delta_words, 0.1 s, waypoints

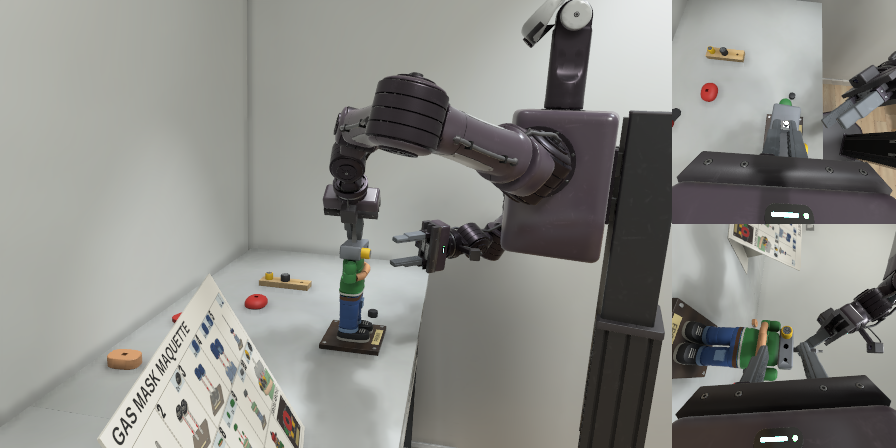R 146 328 1178, -89 2 -46, 4 -99 -12, 45. L 50 288 1171, 11 82 56, 98 1 -21, 9. Base. Camera 536, 1 22 97, 100 -3 0

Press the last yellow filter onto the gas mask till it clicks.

R right 20 down 10 away 20 tipaway 15 cw 1 tipleft 4 open 6 L right 1 tipright 1 close 9 B501500500
